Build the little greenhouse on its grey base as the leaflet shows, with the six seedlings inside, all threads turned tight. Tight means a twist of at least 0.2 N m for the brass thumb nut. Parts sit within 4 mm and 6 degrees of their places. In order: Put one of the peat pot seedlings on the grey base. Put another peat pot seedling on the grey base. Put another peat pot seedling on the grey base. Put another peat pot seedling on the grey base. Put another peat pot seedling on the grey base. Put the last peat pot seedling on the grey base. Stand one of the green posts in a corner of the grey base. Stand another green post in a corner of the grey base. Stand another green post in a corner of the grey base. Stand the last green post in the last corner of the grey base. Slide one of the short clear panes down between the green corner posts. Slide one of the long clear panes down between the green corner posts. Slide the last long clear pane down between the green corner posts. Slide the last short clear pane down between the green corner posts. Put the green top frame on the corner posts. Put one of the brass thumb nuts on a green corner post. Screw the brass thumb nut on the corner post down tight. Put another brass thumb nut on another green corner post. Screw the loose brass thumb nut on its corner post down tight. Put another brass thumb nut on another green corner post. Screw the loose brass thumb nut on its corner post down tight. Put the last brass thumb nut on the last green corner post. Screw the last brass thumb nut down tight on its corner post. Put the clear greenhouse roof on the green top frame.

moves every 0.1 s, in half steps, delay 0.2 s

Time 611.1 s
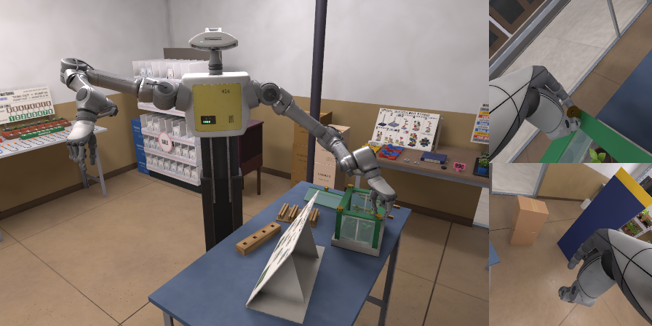C522 R367603512500600500488500401021t514524634i517577636m507547580r489543571e320536611 L631668529500600500444500583008t516466634i517432635m507451568r489453560e605624638

L498498504500508500500t503469486
L498496504500522500500t503469486
L498496504502544501500t503469487
L498498504502570501500t503469487
L498498504499582502500t503469487
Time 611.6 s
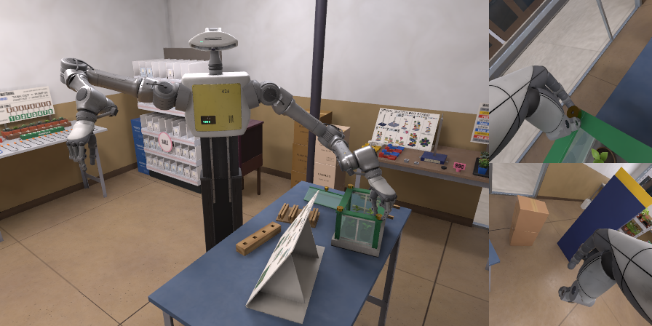C522 R367603512500600500488500401021t514524634i517577636m507547580r489543571e320536611 L631668529501600501459500591008t516466633i517432635m507451568r489453560e608620639

L500498504499582502500t503469487
L500498504501574503500t503469487
L497496505501562503500t503469487
L497496505501552503500t503469487
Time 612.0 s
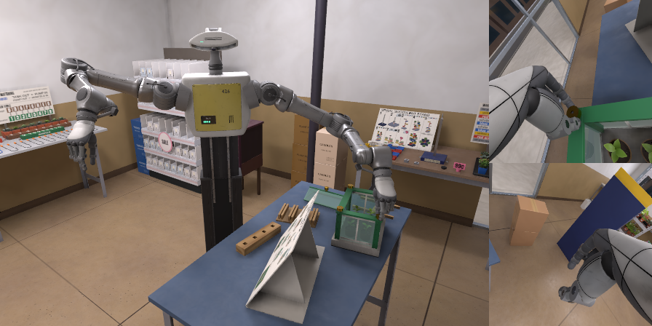C522 R367603512500600500488500401021t514524634i517577636m507547580r489543571e320536611 L631668528501600501521499598008t516466633i517432635m507451568r489453560e617605637

L497496505500550500500t503469487
L497496505500548500500t503469487
L497496505501548503500t503469487
L497496505501538503500t503469487
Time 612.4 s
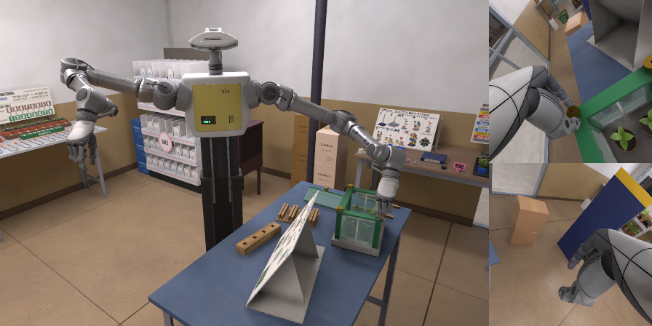C522 R367603512500600500488500401021t514524634i517577636m507547580r489543571e320536611 L631668528501600500554500584008t516465633i517432635m507451568r489453560e617603630

L497496505502518501500t502469487
Lt502469487
L497496505t502469487
Lt502470487
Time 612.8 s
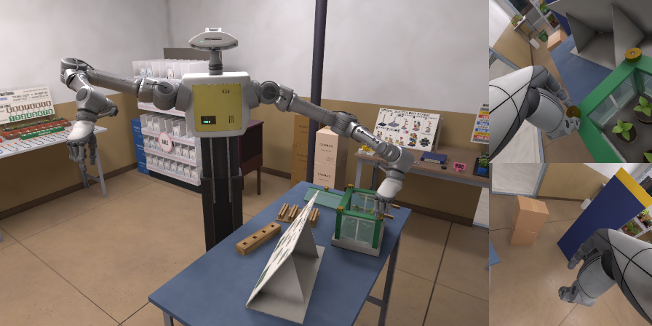C522 R367603512500600500488500401021t514524634i517577636m507547580r489543571e320536612 L631668528500600500564500577008t516465633i516432635m507451568r489453560e616603625

L497498505500506500500t502470487
L497498505500516500500t502470487
L497496505503524499500t502470487
L497496505503526499500t502470488
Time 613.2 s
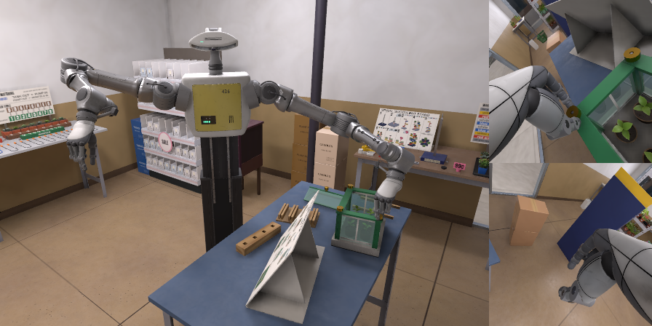C522 R367603512500600500488500401021t514524634i517577636m507547580r489543571e320536612 L631668528500600500569500572008t516465633i516432635m507451568r489453560e616603624

L497496505500520500500t502470488
L497496505500510500500t502470488
Lt502469487
Lt502469487
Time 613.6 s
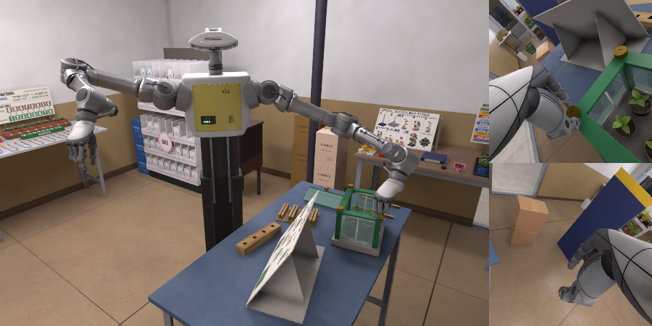C522 R367603512500600500488500401021t514524634i517577636m507547580r489543571e320536612 L631668528500600500576500565008t516466633i516432635m507451568r489453560e615603620

Lt502469487
L498496504500500500500t502470487
Lt502470487
Lt502469487
Lt502469487
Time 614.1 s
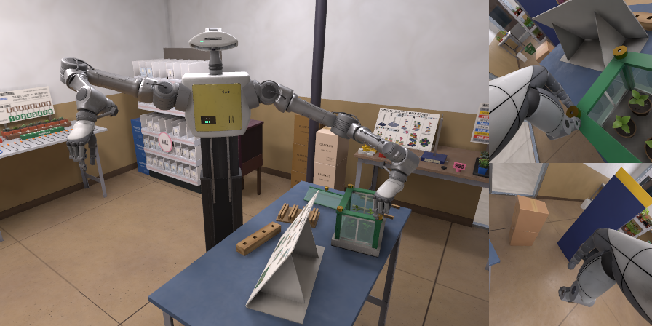C522 R367603512500600500488500401021t514524634i517577636m507547580r489543571e320536612 L631668528500600499576501565008t516466633i516432635m507451568r489453560e615603620

L498498504500500500500t502470487
Lt502470487
L498496504t502470487
Lt502470487i507534484
Lt501478492i505524490
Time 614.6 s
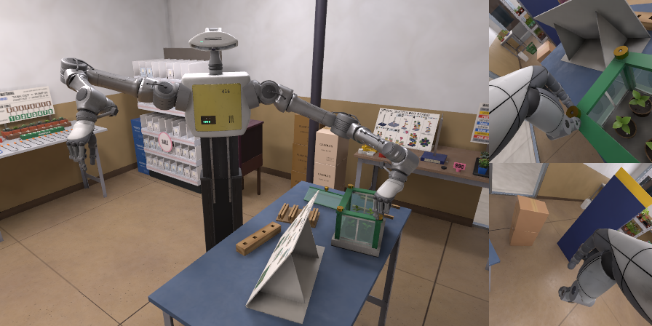C522 R367603512500600500488500401021t514524634i517577636m507547580r489543571e320536612 L631668528499600499575501566008t516466633i517432635m507451568r489453560e615603620

Lt500493498i501507498
Lt500501500i500499500
hold
Lt500501500
Lt500501500i500500499
Lt499503500i500498500
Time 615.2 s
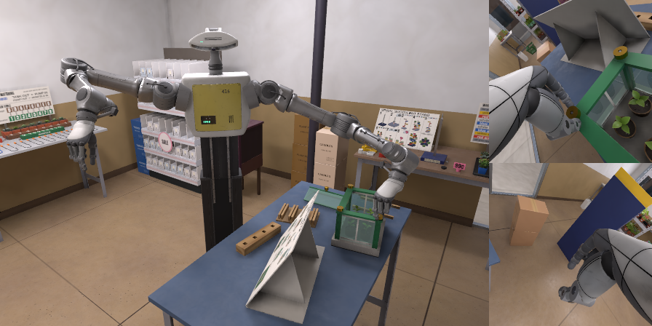C522 R367603512500600500488500401021t514524634i517577636m507547580r489543571e320536611 L631668528500600499576501565012t516468634i516429635m507451568r489453560e615603620

Lt499508500i500493500m500500502r500502503
Li500493500m500502507r500501505
Lt499505500i500496500m500501509r500501506
Li500500501m500501508r500501506
Li500501500m499500506r500501505
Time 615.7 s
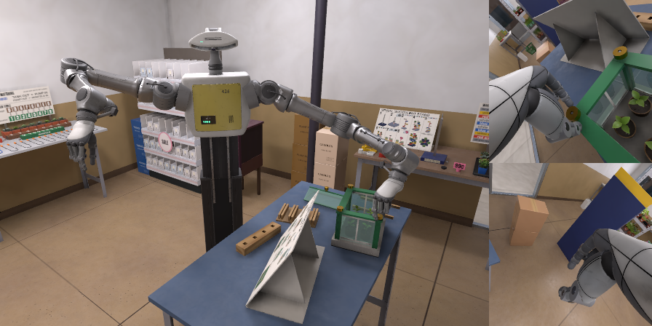C522 R367603512500600500488500401021t514524634i517577636m507547580r489543571e320536611 L631668528500600500576501565022t514475634i516422635m507453574r489454565e615603620

Li500501500m499500502r500502504
Lm500500502r500501503
L499492502m500500501
L498474504501504498500
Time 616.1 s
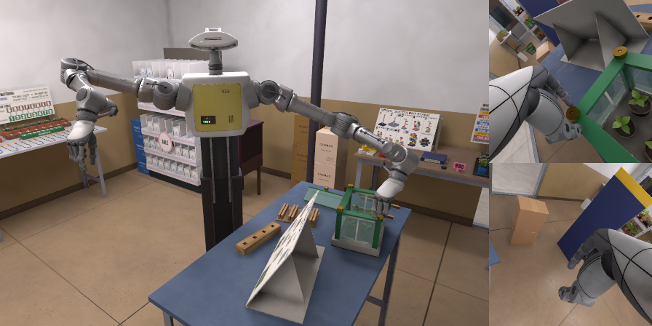C522 R367603512500600500488500401021t514524634i517577636m507547580r489543571e320536611 L631668528500600500576501565022t514476634i516423635m507453579r489456570e615603620

L497456505
L498448504
L499456502
L499474502
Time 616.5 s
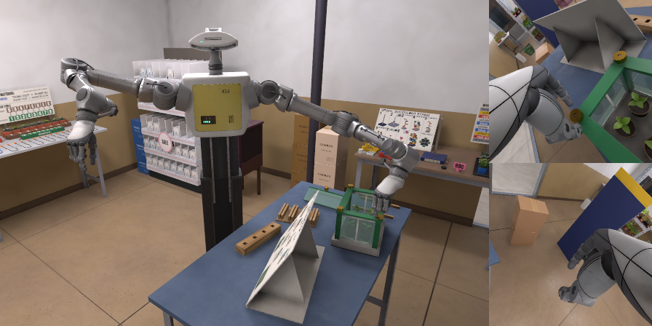C522 R367603512500600500488500401021t514524634i517577636m507547580r489543571e320536611 L630660529501600500577500564022t514476634i516423635m507453580r489456571e617599621

hold
L499498502
hold
B499499501
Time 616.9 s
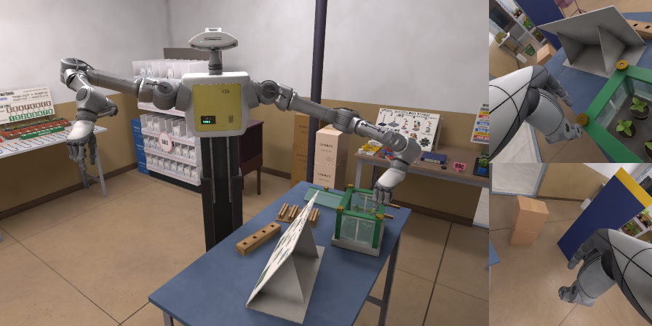C522 R367603512500600500488500401021t514524634i517577636m507547580r489543571e320536611 L631657529500600500577500564022t514476634i516423635m507453580r489456571e618598621

B496491508
B490478520
B484465532
B480456540
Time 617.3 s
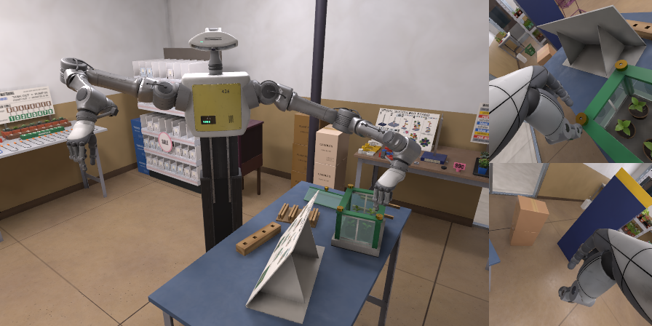C522 R368603510499600500491500400021t514524634i517577636m507547580r489543571e316536609 L631658535500600500575500566021t514476634i516423635m507453580r489456571e614598627

B479450545
B479450545
B481455541
B484465533
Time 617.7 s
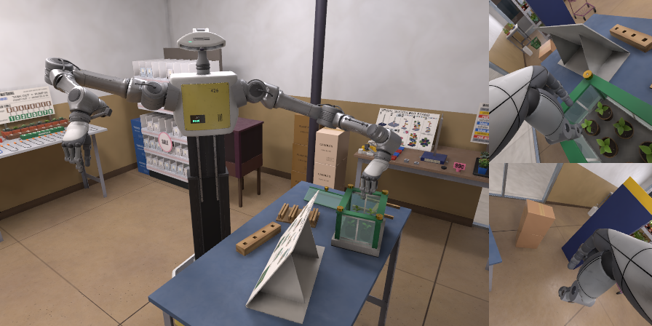C522 R363603507500600499502499400021t514524634i517577636m507547580r489543571e302536597 L622656560501600500567500574021t514476634i516423635m507453580r489456571e595598653

B490479521
hold
hold
hold
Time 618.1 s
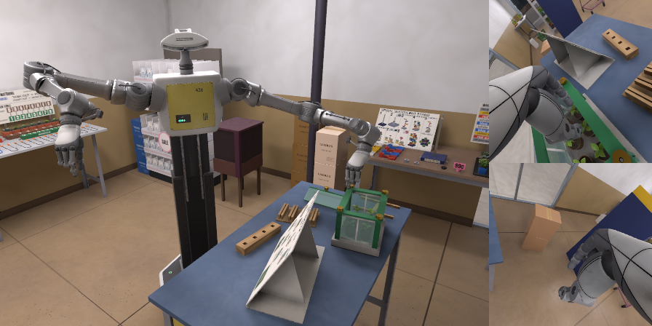C522 R362603502500600500510500401021t514524634i517577636m507547580r489543571e296536588 L616656577501600500561499579021t514476634i516423635m507453580r489456571e584598664

hold
hold
hold
hold
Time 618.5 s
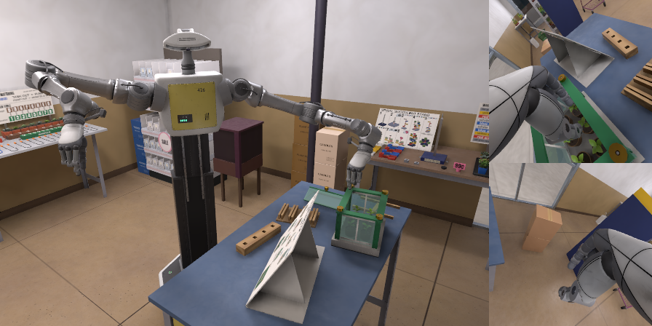C522 R364603502500600500510500401021t514524634i517577636m507547580r489543571e296536589 L618658577500600500561500579021t514476634i516423635m507453580r489456571e584598665

hold
hold
L500480509500492500500t500499500i500501500
L495462518500484500500t500497500i500504500
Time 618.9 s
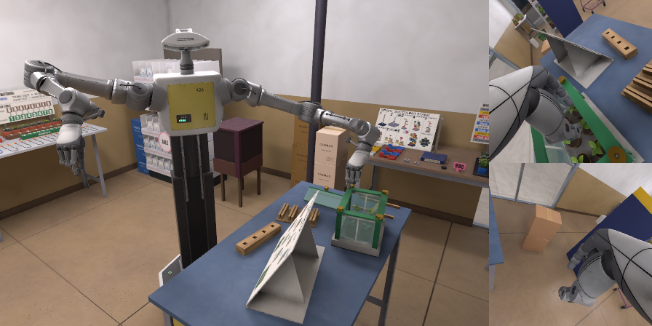C522 R363603503500600500510500401021t514524634i517577636m507547580r489543571e296536589 L617657577500600500561500579021t514476634i516423635m507453580r489456571e584598665

L493464535500470500500t500490498i501511498m500500498r500500498
L492476545500458500500t500501500i500501500m500500501r501500500
L492488550498450499500t500502500
L491500552498446499500t499504501r500500501
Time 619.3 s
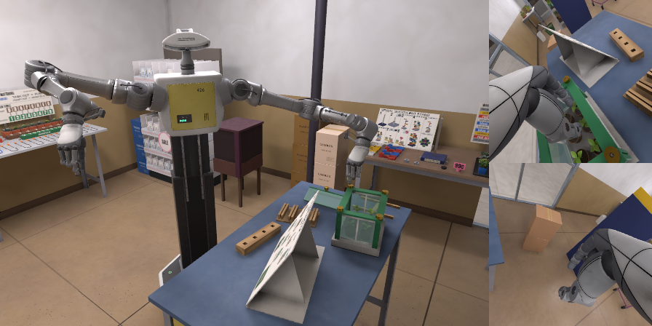C522 R363603503500600500510500401021t514524634i517577636m507547580r489543571e296536589 L617651582501600501546499589013t515470633i517429635m507453579r489456570e584592678

L490508553499444502500
L490512553499446502500
L490514553500446500500
L488514553500444500500
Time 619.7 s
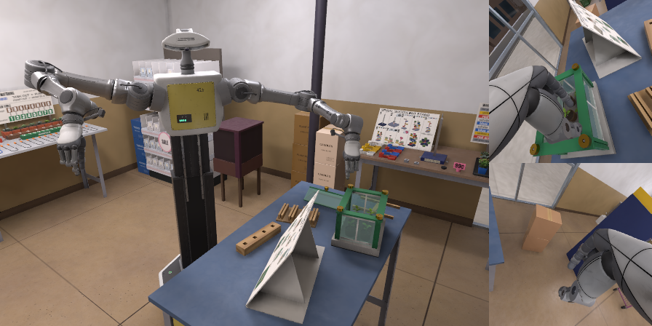C522 R363603503500600500510500401021t514524634i517577636m507547580r489543571e296536589 L615652595500600501502499600019t515474634i517425635m507453581r489456571e581585697

L488518553498444499500e464534560
L490520553498446499500e453568555
L492522554500444500500e451574547
L492522554500444500500e449576537
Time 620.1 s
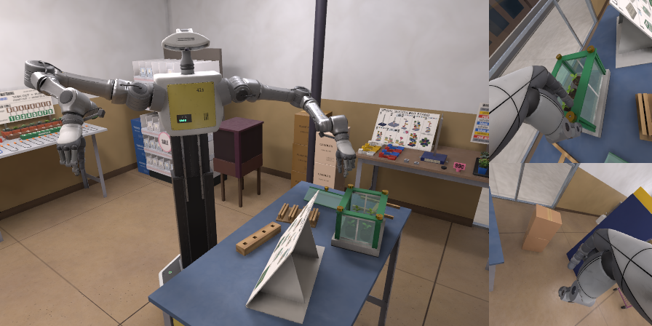C522 R363603503500600500510500401021t514524634i517577636m507547580r489543571e296536589 L613656606500600500462500593019t515474634i517425635m507453581r489456571e573591711

L492524554501444498500
L492524554503444499500
L492524554502444501500
L492526554502444501500
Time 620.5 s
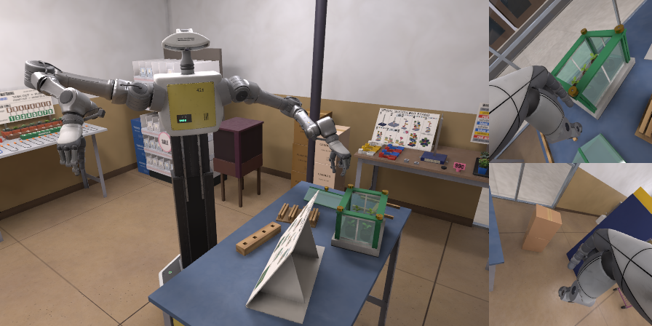C522 R363603503500600500510500401021t514524634i517577636m507547580r489543571e296536589 L611660617500600499428500569019t515474634i517425635m507453581r489456571e562606718

L490530553503444499500
L490532553503442499500
L490536553502444501500
L490542553502444501500
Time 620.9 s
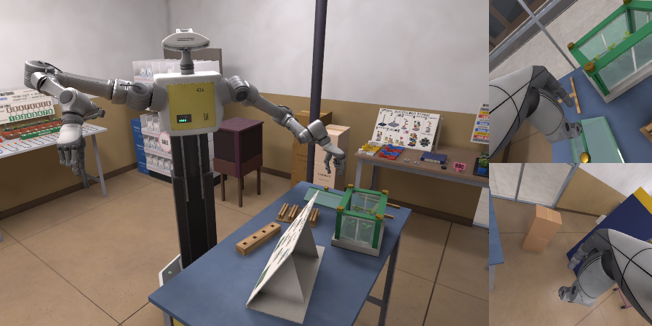C522 R363603503500600500510500401021t514524634i517577636m507547580r489543571e296536589 L610666629500600499406500533019t515474634i517425635m507453581r489456571e551619720

L491552552504446502500e460550481
L492558545504452500500e464546479
L494558533503466499500e470540480
L495552518502480501500e479530484
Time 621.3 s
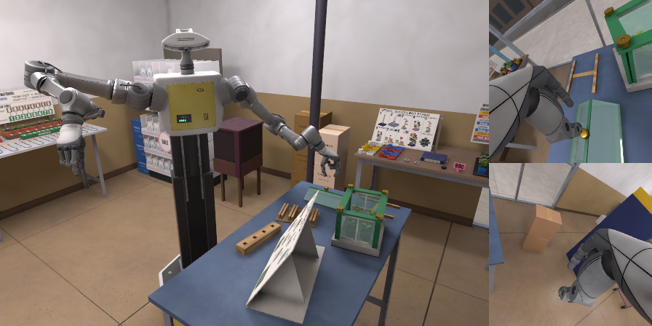C522 R363603503500600500510500401021t514524634i517577636m507547580r489543571e296536588 L608674638500600499400500498019t515474634i517425635m507453581r489456571e541630718

L496532507
L498510504502498501500
hold
L499500502
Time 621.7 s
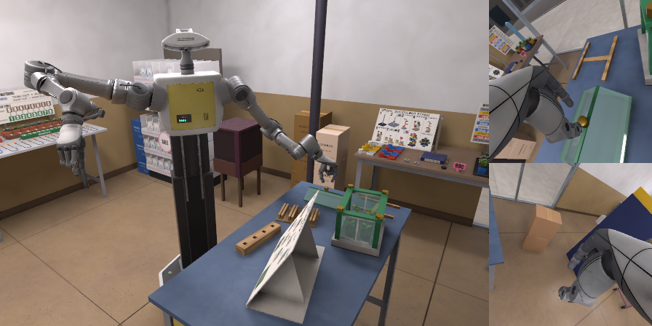C522 R363603502500600500510500401021t514524634i517577636m507547580r489543571e296536589 L608683642500600500401500485019t515474634i517425635m507453581r489456571e538634716

hold
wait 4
L499522502
L498542504
L496546503
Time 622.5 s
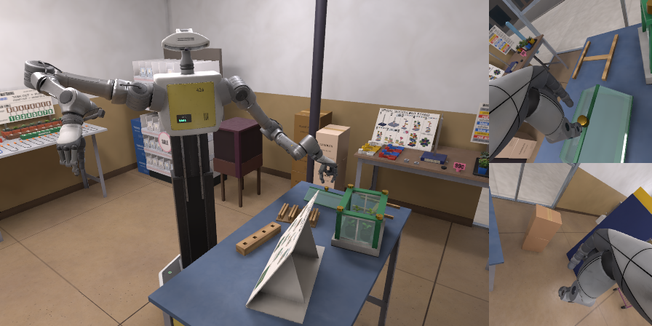C522 R363603503500600500510500401021t514524634i517577636m507547580r489543571e296536589 L608685642500600500401500485019t515474634i517425635m507453581r489456571e538635715

L496538503
L498524504498498499500
hold
hold
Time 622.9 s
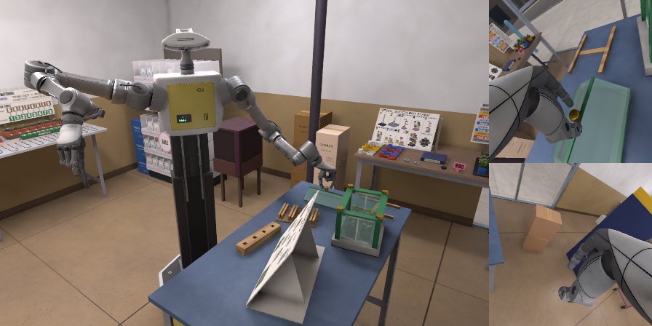C522 R363603503500600500510500401021t514524634i517577636m507547580r489543571e296536589 L607693642499600500401499485019t515474634i517425635m507453581r489456571e535637714

hold
Lt500499500i500501500
Lt501496500i500505500
hold
Lt501496500i500505500
Lt501497500i500505500
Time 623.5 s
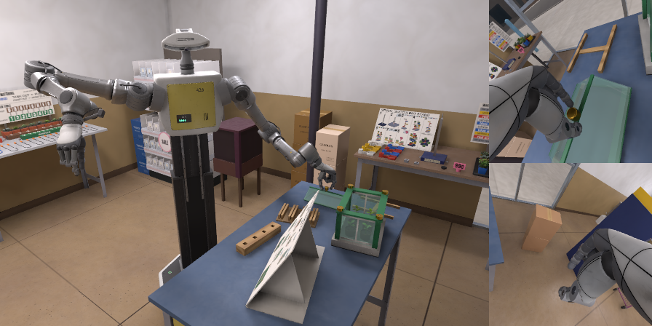C522 R363603503500600500510500401021t514524634i517577636m507547580r489543571e296536589 L607693642500600500401500484015t515472634i517427635m507453580r489456571e535637714

Lt500497500i500505500
Lt500497500i500505500
Lt500497500i500505500
Lt500496499i501505498m500500499
